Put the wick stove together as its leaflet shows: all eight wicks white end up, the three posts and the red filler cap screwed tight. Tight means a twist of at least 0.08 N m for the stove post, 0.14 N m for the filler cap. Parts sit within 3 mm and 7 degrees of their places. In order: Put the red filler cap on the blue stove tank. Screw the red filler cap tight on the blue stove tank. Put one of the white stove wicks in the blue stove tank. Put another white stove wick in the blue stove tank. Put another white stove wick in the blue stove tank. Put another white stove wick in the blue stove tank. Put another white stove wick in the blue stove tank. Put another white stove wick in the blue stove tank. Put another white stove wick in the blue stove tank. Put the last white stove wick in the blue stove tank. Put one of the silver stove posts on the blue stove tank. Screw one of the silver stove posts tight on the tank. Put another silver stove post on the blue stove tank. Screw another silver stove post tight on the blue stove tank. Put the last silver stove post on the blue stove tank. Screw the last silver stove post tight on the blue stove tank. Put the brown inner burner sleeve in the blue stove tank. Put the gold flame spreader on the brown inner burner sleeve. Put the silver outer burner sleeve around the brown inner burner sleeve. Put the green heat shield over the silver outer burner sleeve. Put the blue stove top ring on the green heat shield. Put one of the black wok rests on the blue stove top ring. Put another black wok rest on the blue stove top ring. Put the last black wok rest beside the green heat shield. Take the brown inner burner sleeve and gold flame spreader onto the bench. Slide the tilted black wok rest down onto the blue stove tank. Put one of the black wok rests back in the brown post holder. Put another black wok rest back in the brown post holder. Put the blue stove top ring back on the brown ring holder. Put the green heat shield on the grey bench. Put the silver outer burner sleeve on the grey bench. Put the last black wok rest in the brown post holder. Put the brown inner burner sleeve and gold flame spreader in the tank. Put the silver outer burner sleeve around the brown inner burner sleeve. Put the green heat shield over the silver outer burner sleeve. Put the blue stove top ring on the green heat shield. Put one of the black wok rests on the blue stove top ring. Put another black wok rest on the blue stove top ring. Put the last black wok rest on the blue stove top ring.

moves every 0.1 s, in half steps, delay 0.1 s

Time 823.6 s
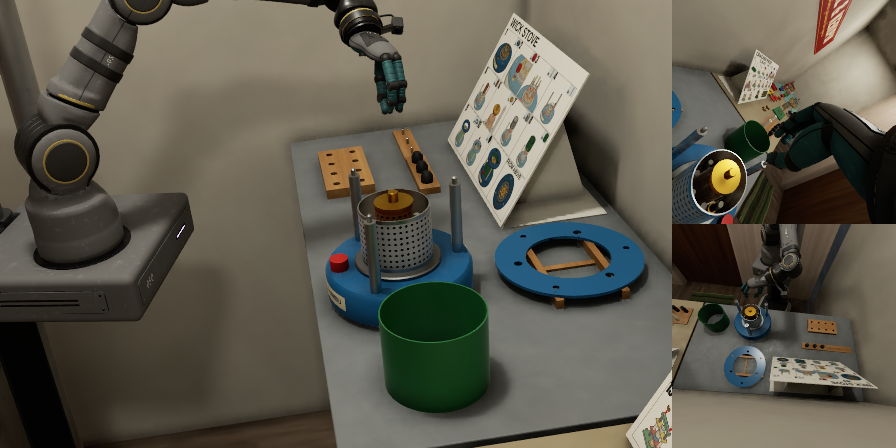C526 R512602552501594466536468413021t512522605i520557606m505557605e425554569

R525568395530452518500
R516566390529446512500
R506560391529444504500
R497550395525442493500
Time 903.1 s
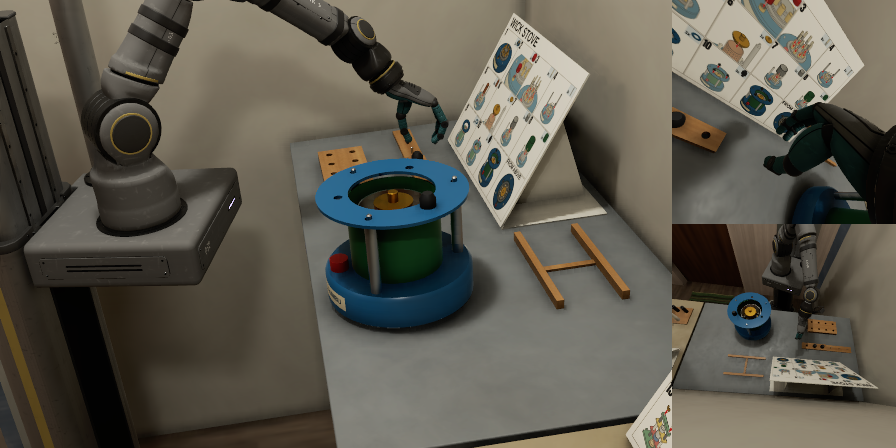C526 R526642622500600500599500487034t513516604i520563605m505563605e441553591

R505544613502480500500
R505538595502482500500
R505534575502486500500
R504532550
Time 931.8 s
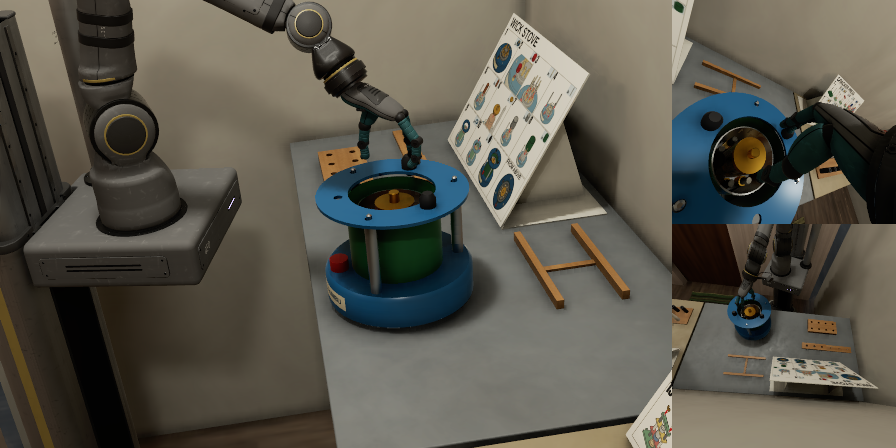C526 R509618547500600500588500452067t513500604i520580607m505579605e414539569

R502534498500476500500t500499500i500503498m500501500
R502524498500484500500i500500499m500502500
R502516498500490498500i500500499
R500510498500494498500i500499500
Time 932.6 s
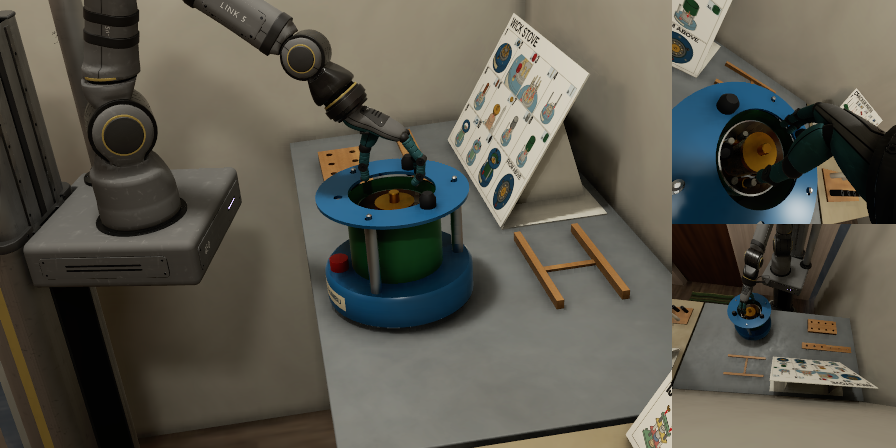C526 R509625547500600500594500467067t512499605i520579606m505579605e418539570

R500500498500496500500
R502500498500492500500
R502500498500486500500
R502500500500484500500
R502502500500480500500
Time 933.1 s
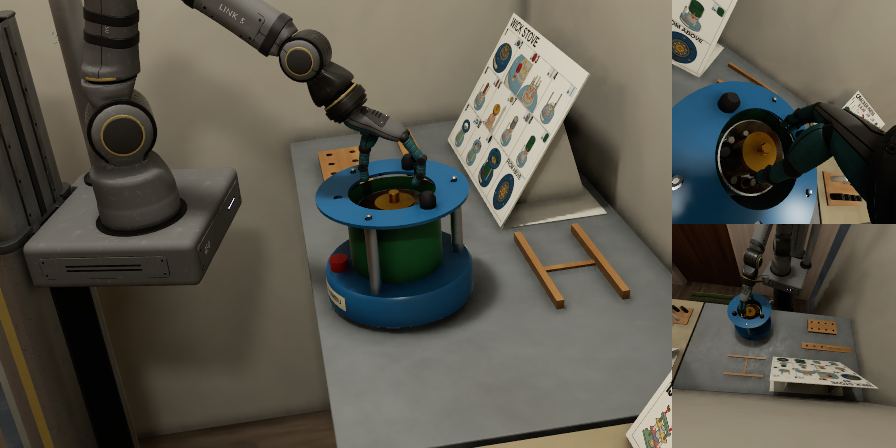C526 R509625546500600500596500471067t512499605i520579606m505579605e418539569

R502502502500478500500
R502502500500474500500
R500502500500474500500
R500502500502472500500
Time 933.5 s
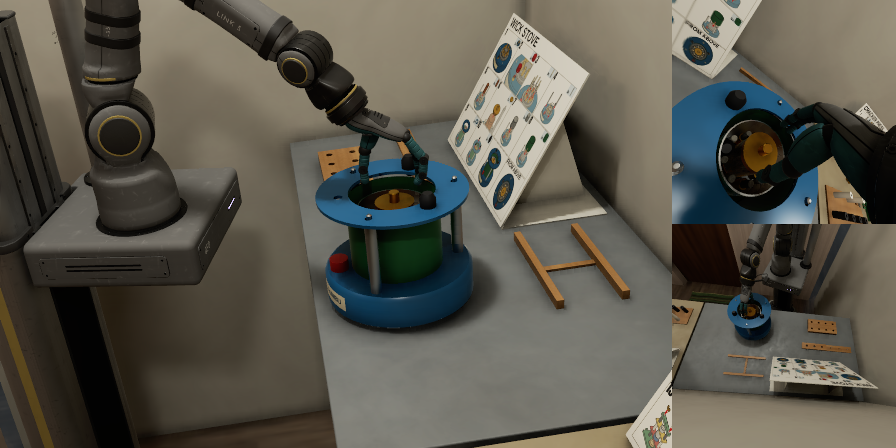C526 R509626547500600500599500483067t512499605i520579606m505579605e419539569

R502502502502472500500
R502500500500472500500
R502502500500472500500
R502502500500474500500
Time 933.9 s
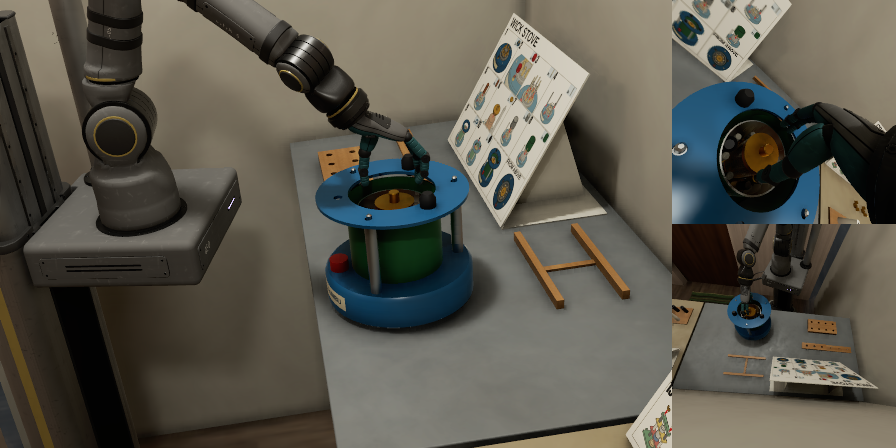C526 R510626547500600500600500500067t512499605i520579606m505579605e420540568

R502502500500476500500
R502502500500480500500
R500500500500482500500
R500500500500488500500
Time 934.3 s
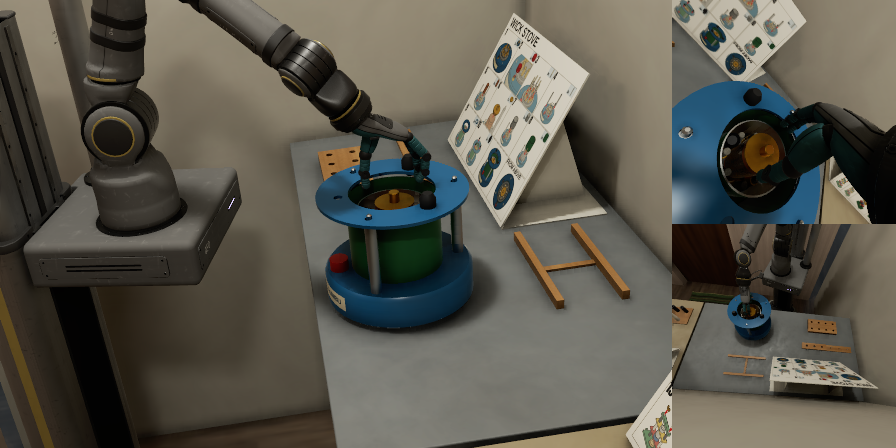C526 R510627547500600500599500515067t512499605i520579606m505579605e422540567

R500500500500492500500
hold
R502500498500496500500
R502500498500498500500
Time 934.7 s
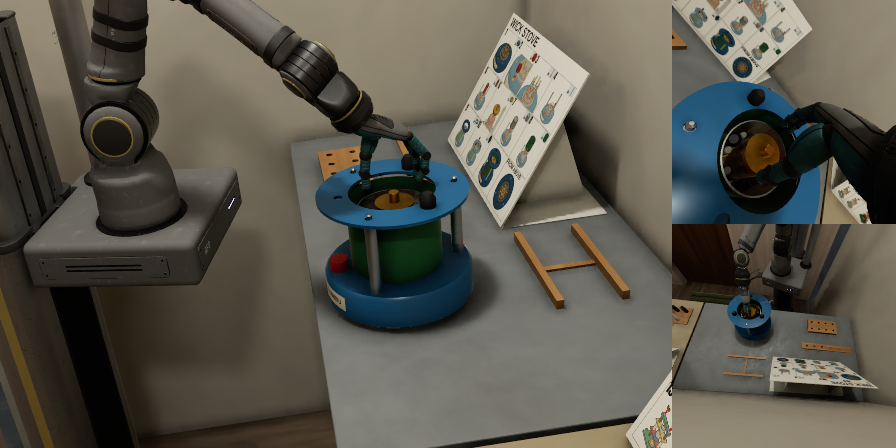C526 R510627547500600500598500521067t512499605i520579606m505579605e423541567

hold
hold
R500506498
R500514498
R500522498
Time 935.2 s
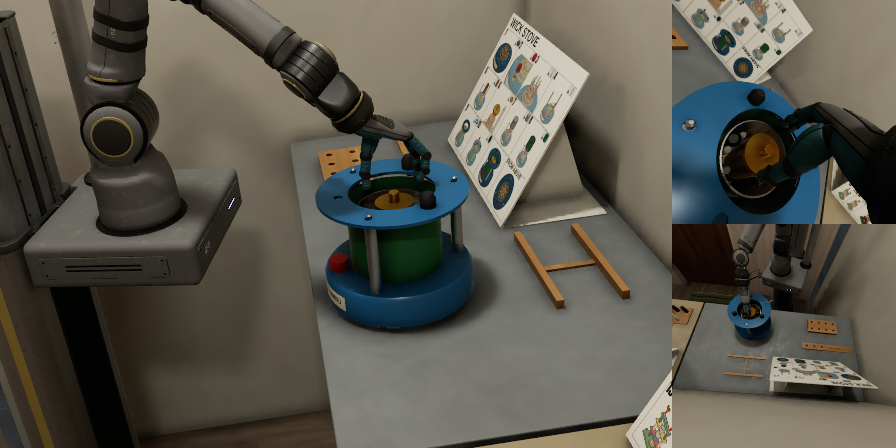C526 R510627547500600500597500522067t512499605i520579606m505579605e424541567

R502528498
R502532498
R502534500
R500532500
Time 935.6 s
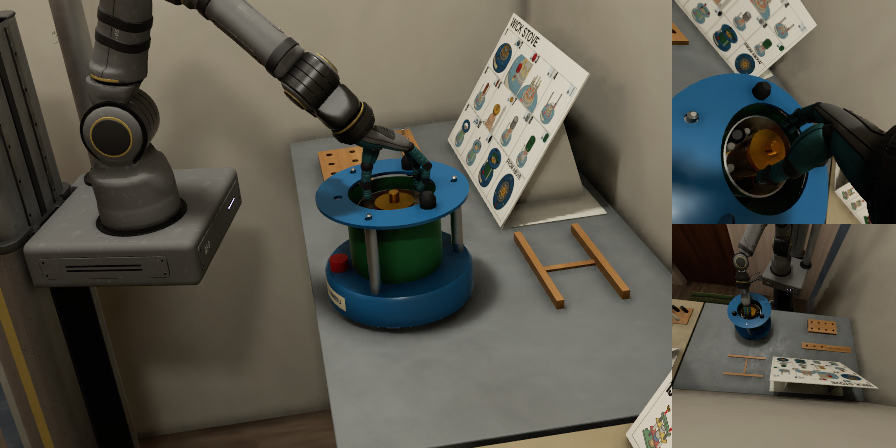C526 R510631547500600500598500522067t512499605i520579606m505579605e426541567

R500530498t500502500i500498500m500497500
R500524498t500504500i500496500m500495500
R500518500m500495500
R500510500t500504500i500496500m500495500
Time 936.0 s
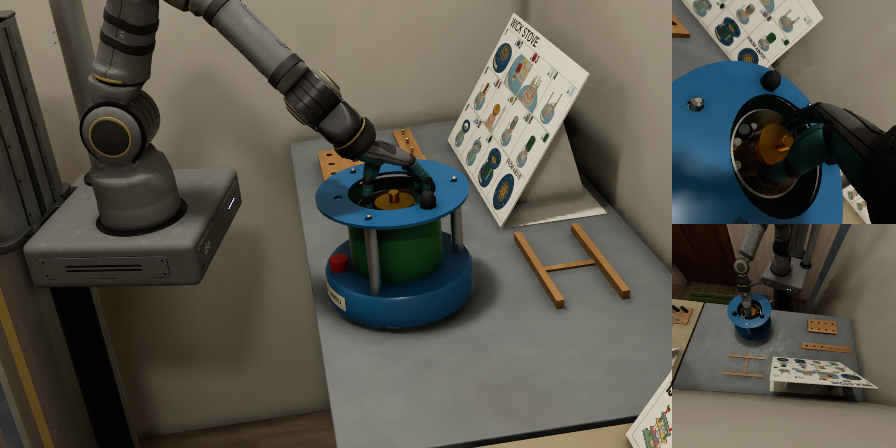C526 R510637547500600500598500522063t513501605i520577606m505577605e429543566

Rt500504500i500496500m500495500
Rm500495500
Rt500499500i500496500m500495500
Ri500496500m501500500
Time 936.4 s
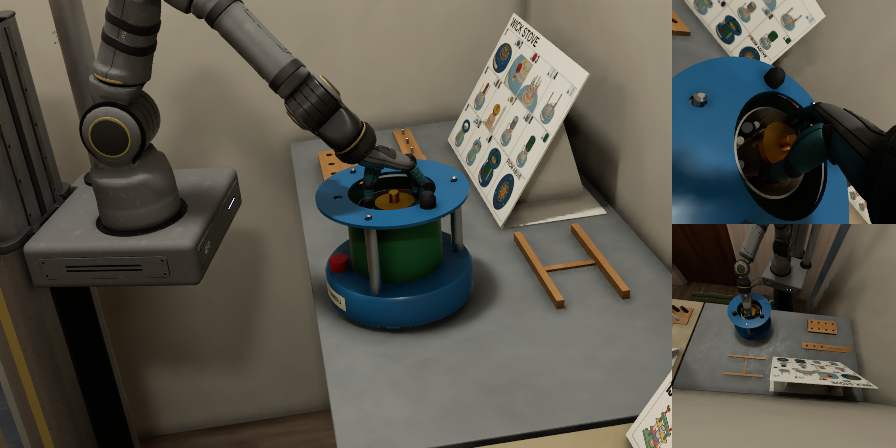C526 R510638547500600500598500522055t513504605i520573606m505571605e430543566

Ri500496500m500501500
Ri500501500m500499500
Rt500507500i500499500m500496500
Rt501514500i500495500m500493499
Rt501518499i500492499m500492498
